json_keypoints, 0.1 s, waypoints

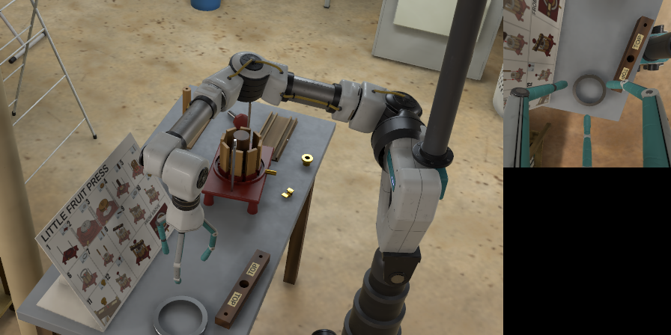R 532 122 174, 3 -2 -100, -82 57 -4, 90, tips 0 -52 199, 44 26 199, -44 26 199. Base. Camera 417 1144 1378, -2 -75 -66, -100 -4 7
{"arm": {"points": [528.1, 124.0, 293.7, 576.8, 90.3, 175.8, 487.2, 153.3, 171.8], "thumb": [0.0, -51.6, 199.4], "index": [43.6, 25.6, 199.2], "middle": [-44.4, 25.7, 199.4]}, "base": [0.0, 0.0, 0.000]}

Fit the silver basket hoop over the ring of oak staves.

{"arm": {"points": [533.6, 157.6, 204.9, 600.6, 120.5, 85.7, 469.6, 194.6, 84.0], "thumb": [0.0, -74.2, 199.4], "index": [63.9, 37.1, 199.2], "middle": [-64.3, 36.6, 199.4]}, "base": [0.0, 0.3, 0.000]}
